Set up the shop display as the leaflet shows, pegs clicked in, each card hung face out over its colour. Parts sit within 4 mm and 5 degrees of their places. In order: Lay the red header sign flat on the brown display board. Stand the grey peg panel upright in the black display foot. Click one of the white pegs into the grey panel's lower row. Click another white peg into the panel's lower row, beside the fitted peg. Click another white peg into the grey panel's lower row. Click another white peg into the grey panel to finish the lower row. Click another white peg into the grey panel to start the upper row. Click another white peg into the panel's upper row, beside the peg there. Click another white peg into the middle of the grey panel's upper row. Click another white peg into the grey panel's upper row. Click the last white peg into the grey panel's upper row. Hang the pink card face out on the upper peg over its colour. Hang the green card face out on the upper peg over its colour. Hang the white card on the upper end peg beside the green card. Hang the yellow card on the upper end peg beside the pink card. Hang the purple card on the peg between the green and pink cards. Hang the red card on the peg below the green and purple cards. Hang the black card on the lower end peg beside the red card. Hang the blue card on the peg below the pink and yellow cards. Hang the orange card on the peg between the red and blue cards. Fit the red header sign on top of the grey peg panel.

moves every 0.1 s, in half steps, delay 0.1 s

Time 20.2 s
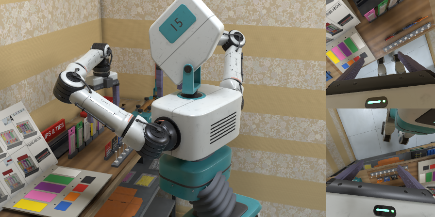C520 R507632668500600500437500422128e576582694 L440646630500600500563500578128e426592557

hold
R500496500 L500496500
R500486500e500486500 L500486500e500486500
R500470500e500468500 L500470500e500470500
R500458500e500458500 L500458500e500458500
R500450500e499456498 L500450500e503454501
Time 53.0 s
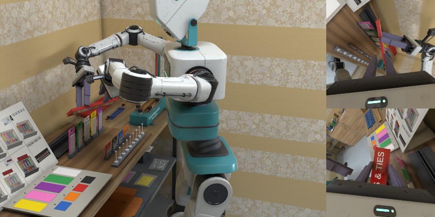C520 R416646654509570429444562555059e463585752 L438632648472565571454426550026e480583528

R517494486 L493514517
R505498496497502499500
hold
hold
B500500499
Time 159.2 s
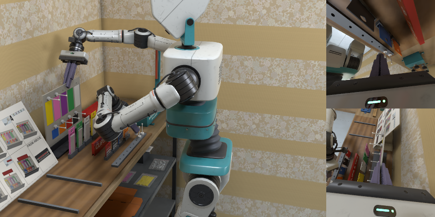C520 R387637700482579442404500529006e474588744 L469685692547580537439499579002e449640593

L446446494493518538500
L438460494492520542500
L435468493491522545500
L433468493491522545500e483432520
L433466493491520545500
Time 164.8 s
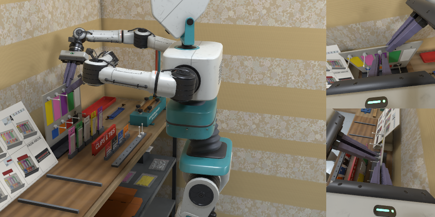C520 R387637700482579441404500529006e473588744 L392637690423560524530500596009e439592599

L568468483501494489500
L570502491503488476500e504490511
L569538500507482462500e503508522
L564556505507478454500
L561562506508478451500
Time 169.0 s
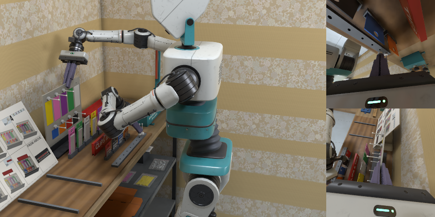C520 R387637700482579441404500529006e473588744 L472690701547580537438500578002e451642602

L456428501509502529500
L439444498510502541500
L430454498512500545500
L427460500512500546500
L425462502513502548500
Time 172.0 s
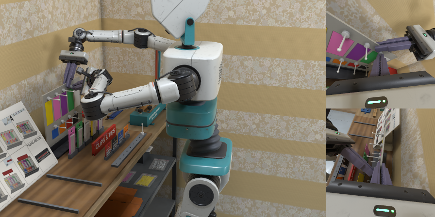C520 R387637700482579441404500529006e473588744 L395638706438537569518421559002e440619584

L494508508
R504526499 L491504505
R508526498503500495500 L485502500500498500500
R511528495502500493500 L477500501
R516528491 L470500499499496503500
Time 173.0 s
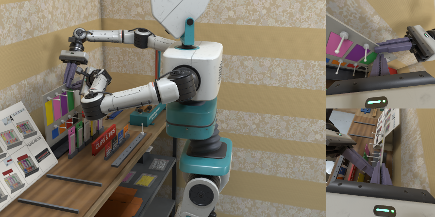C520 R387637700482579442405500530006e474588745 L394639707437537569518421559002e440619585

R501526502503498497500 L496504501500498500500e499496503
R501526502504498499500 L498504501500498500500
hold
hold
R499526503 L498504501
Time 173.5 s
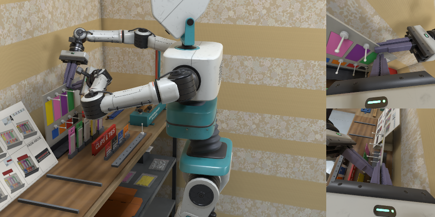C520 R387637700482579442404499529006e474588745 L394639707437537568518421559002e439618586

hold
hold
L498504501499500498510
L498504501499500498507
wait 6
L499500498
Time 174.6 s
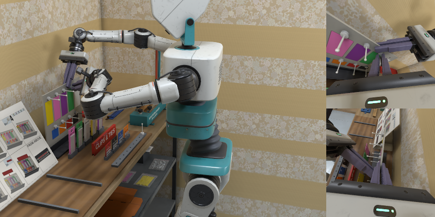C520 R387637700482579441404500529006e474588744 L394639707437537568518421559009e439618586

L512494484
L528486468
L545482455499500496500
L559486453497500490500e501484456
L566514469494500475500e499480482
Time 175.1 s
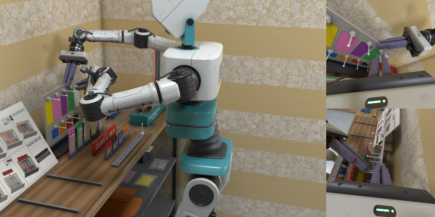C520 R387637700482579441404500529006e474588744 L402635699438539568516421559009e440618579

L569546493490500459500
L570562510485500452500
L569566514484498448500
L569566514486498448500e498500540
L569566512487500450500
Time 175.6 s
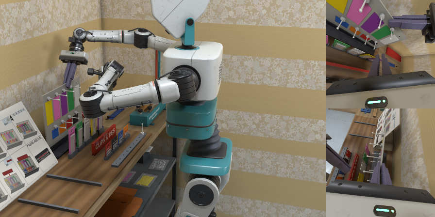C520 R387637700482579441404500529006e474588744 L422648698458567562485428567009e439616582

L571564512487500450500
L571562514486500448500
L571560514487500450500
L571558514485498450500
L573558513485498450500
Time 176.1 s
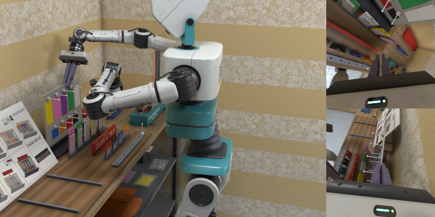C520 R387637700482579441404500529006e474588744 L442665701495585552455452575009e440620592

L573556513487500450500
L572556511487500450500e519536534
L571554512487498452500e521536535
L570556516488498455500e526540536
L565560520490500461500
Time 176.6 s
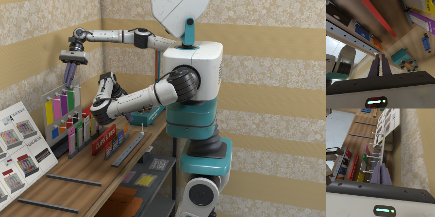C520 R387637700482579441404500529006e474588744 L462680705535585540440487579009e445630602

L553562523494500475500
L541560525
L527550521499500498500
L517538516
L507522508
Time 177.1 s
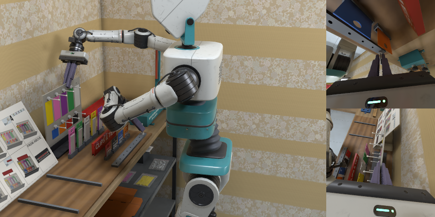C520 R387637700482579441404499529006e474588744 L475694710548580537439500579009e453640611

hold
hold
L496506501498500501491
hold
hold
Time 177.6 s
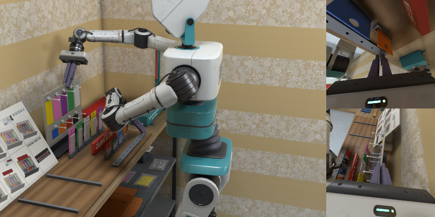C520 R387637700482579442404499529006e474588744 L475696711548580537439500579009e454641612

hold
hold
L498506501
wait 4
L498494501
L498474501
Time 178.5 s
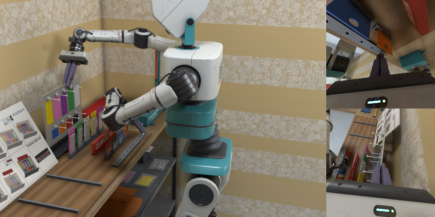C520 R387637700482579441404499529006e474588744 L475695711548580537439500579002e453640612

L494442502501500502500
L492416500501502504500
L477412501498506515500e473442506
L456430501497512530500e472426519
L440448502497516543500
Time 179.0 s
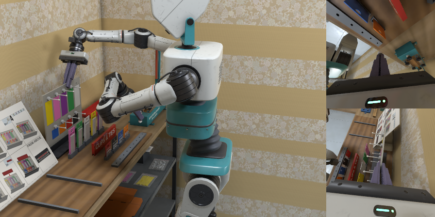C520 R387637700482579441404499529006e474588744 L472677711541584535441495581002e449632612

L432458504496518547500
L430462503494518550500
L430464503496518549500
L430462505496518549500
L430462505496518549500
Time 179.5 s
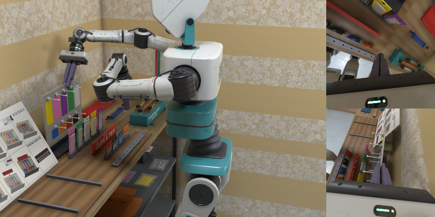C520 R387637700482579441404499529006e474588744 L454666712505596528463476590002e445613618

L431460507496518549500
L428460505496518549500
L429458507494518550500e502450508
L431456507496518549500e503450503
L433456506496518549500e501454497
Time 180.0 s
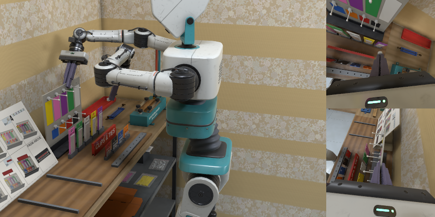C520 R387637700482579441404500529006e474587744 L436654713465590527493469595002e445600621

L431456507496518549500
L430452509496518549500
L430456511496518547500
L423464515498514540500
L416478520499510530500e501490497
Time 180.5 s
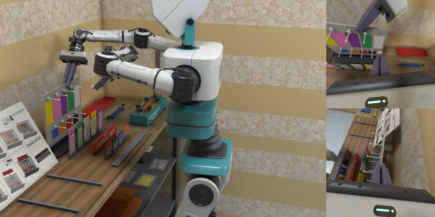C520 R387637700482579441404499529006e474588744 L417641715434567533522476594002e446590620

L420492520499506517500
L441500518
L464506513
L485504507
L494502502
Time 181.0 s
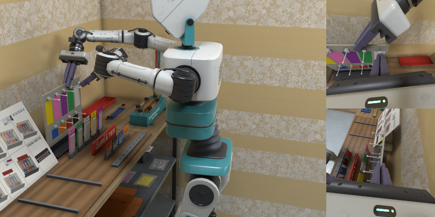C520 R387637700482579441404500529006e474588744 L402639720428560535528479594002e446590621

L498502501500500500500
hold
L494504502
L489504504500500500500
L485502505
R501526502503500497500 L487502504
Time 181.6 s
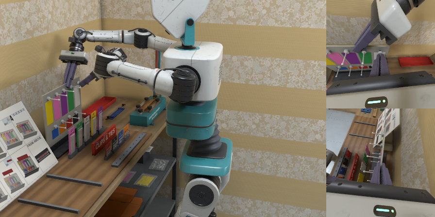C520 R387637700482579441404499529006e474588744 L401639720428559535528479594002e446591622

L490504503
L492506502501500502500
R503526501503502497500 L492510502
L494512502
R503526501 L492508500
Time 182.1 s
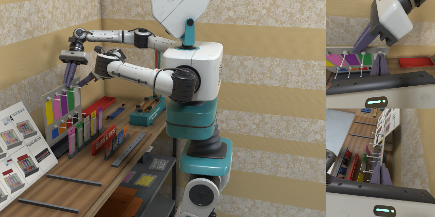C520 R387637700482579442404499529006e474588744 L400639720427558536529479593002e446591622

R504526499503504495500 L487504500
R508526498500504494500 L480500498500498500500
R511528495500502492500 L472500498501496502500
R512528492 L465498496501496504500
R514528491499500490500 L465494494
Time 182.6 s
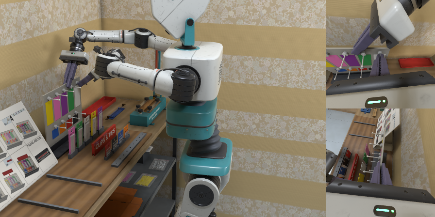C520 R387637699482579442404500530006e474588745 L399639721427559536529479593002e446592622

L463494495
L463496497
R513528494502500493500 L474498498e502498506
R504526499503500497500 L491502499501498502500e501496502
R501526502504498499500 L497504499500500500500e500496500
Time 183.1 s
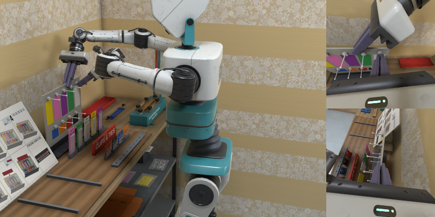C520 R387637700482579441404500529006e474588744 L398639721427559535528479593002e446591622

R499526503 L500504500
hold
hold
L500504500499500498540
L500504500499500498540
L500504500500500500540
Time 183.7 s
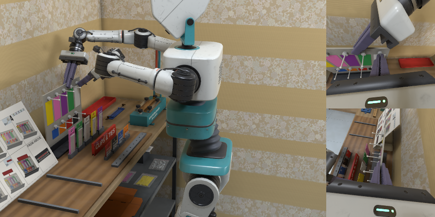C520 R387637700482579441404500529006e474588744 L398639721428559536529479593002e446591622

L500504500500500500540
L497504499499500498535
hold
hold
hold
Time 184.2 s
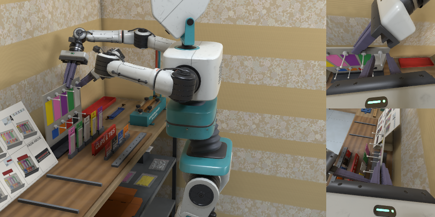C520 R387637700482579441404500529006e474588744 L399640720428559536529478593042e446591622

hold
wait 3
L500500500
L515488493
R499526503 L533474484
R495528506503500495500 L547464471498500501500
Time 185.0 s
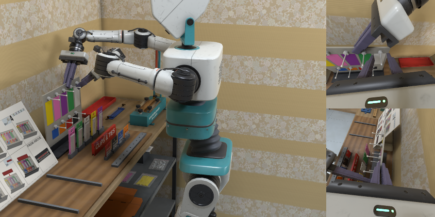C520 R387637700482579441404500529006e474588744 L400638720428559536529479593048e446590621

R490528507502500493500 L555464454498498501500
R488528508502500493500 L541492429497494503500e488472454
R489526505502500493500 L524524407495492504500
R491526505 L512542396493492504500
L506550391493492504500e480510435
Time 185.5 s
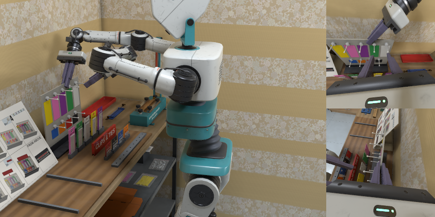C520 R385637700485579441404503529006e470590737 L412634704425558533526481595048e443584610

R499524504 L504554392493492504500e486508440
R501520504504500499500 L504554392493490504500e489510443
R505518503504500501500 L506554391491490505500e492512446
R507514502 L508552391491490505500
R504512501504500501500 L508550391493490504500
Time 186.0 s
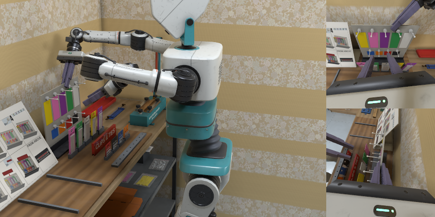C520 R385637700484579441404503529006e471589739 L415647674420556524520488597048e439587593

R503510501 L506550391493490504500e496518445
R503508501 L508550391493490504500e501520448
L511550392493492504500e504526446
L511550392493492504500e506526444
R501508504504500499500 L507548393493490504500e509526447
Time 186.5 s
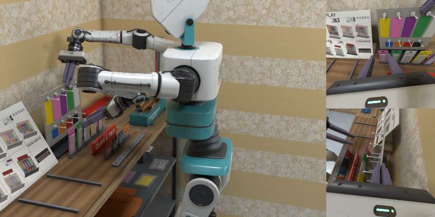C520 R386637700483579441404501529006e472589742 L418660644416553514513494599048e438593577

L498550404493492504500
L486548421495494504500e516542436
L475538453497494503500e516544445
L471528482e514538462
L480514498e507520483
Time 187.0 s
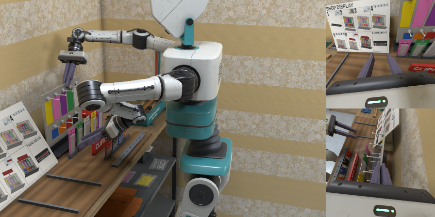C520 R386637700483579441404501529006e472588742 L416672622414550507507499600048e442602561

hold
L499500503
hold
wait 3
L501498502
hold
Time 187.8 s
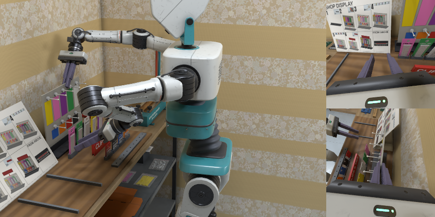C520 R386637700483579441404501529006e472588742 L413674622414550506506499600048e443604559

hold
hold
R500500500500500500500
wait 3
R500500500500500500520
hold
hold
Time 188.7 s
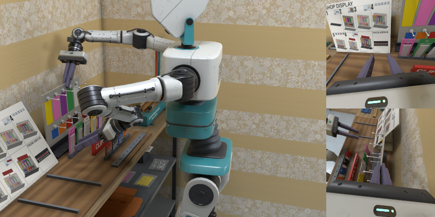C520 R386637700483579441404501529006e472588742 L413674622414550506506499600048e443604559

hold
hold
hold
hold
hold
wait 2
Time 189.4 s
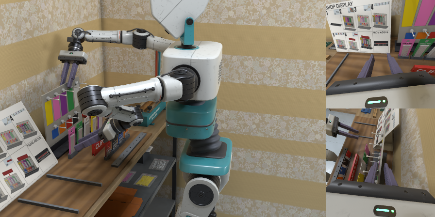C520 R386637700483579441404501529026e472588742 L413674622414550506506499600048e443604559

R502496506
R504482520504500499500
R508464533
R514450540
R520446546504498499500
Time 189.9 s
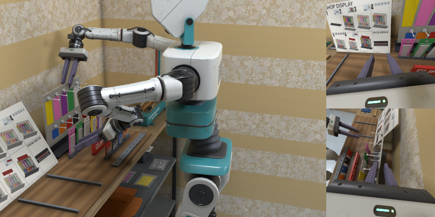C520 R387633704483580442404501529026e473586743 L413674622414550506506499600048e443604559

R534448550512492498500
R548454552520488496500
R554460552524488495500
R552466547524488495500
R541476538518490497500
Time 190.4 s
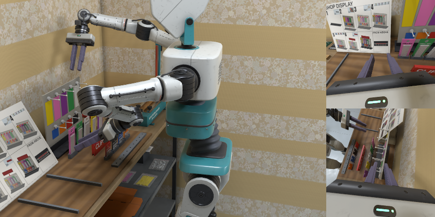C520 R397619717489587452403500523026e478577746 L413674622414550506506499600048e443604559

R526486523511492496500
R512494511
hold
hold
hold
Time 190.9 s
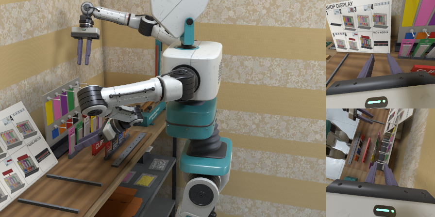C520 R403615723493591460401500517026e481573748 L413674622414550506506499600048e443604559

hold
hold
R499500498
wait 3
B500500497
B500500485
B500500467
R501502504 B500500452
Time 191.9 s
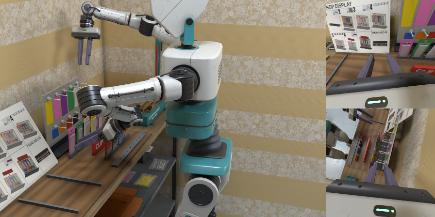C520 R404615725493591460402500519026e482573749 L413674624414550507508499600048e441604560

L501500504 B500500444
R503500501 B500500445
L500500500 B500500455
B500500471
hold
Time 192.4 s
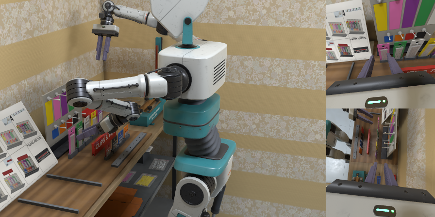C520 R423616749485591462407500537026e504573758 L412674648417550523527500596048e427604581

R497500497 L499500496
R497500497
hold
hold
hold
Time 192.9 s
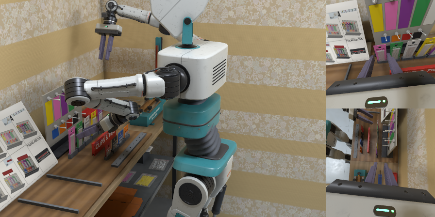C520 R424615751484591462408500539026e505573758 L412674650417550525529499596048e426604582

hold
L487508504e503514491
L473516508e506526479
L468522510e506526477
L466520511e507524481
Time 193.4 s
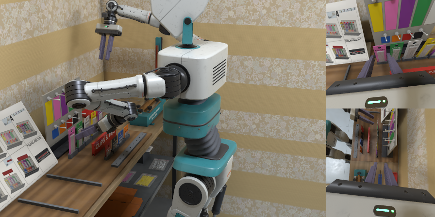C520 R424615751484591462408500539026e505573758 L409676651417550525528500596048e427607580

L471518509500502500500e505516490
L477514507e502506493
hold
L496502501
hold
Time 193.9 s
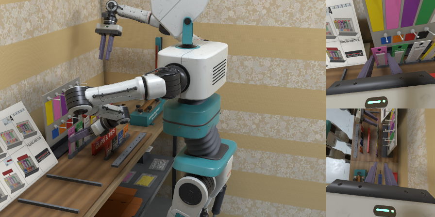C520 R424615751484591462408500539026e505573758 L402680653417550525529500596048e428610578

hold
L500500500500500500497
hold
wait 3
L500500500500500500497
hold
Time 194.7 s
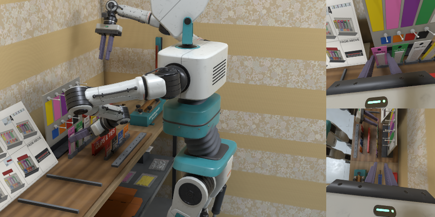C520 R424615751484591462408500539026e505573758 L402680653417550525529500596045e428610577

L500500500500500500497
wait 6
L500496500
L500476500
L500454500
L501432502e499458490
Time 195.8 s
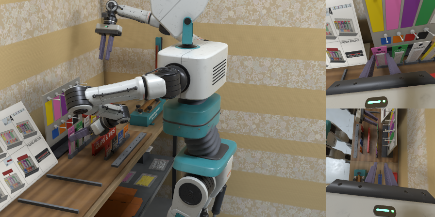C520 R424615751484591462408500539026e505573758 L402678653417550525529500596041e428609577

L501416504e500448492
Re500500500 L501400510e501444491
L501392518497500499500e502440499
L503392529e500438508
L504404539499500496500e501444523
